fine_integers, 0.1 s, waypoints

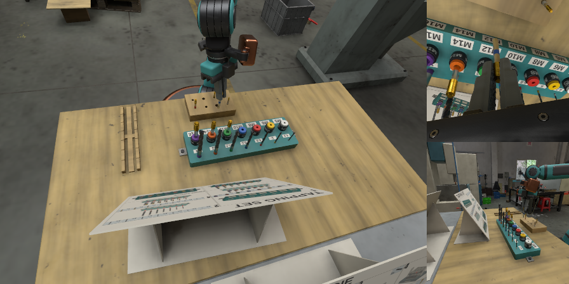R 331 -137 144, 23 8 -97, -34 94 -1, 7. Camera 751 -438 627, -46 33 -83, 45 89 11
33118,-13735,14445,-5038,28495,526,712

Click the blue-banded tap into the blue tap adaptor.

41744,-9998,14882,-5017,28351,580,0
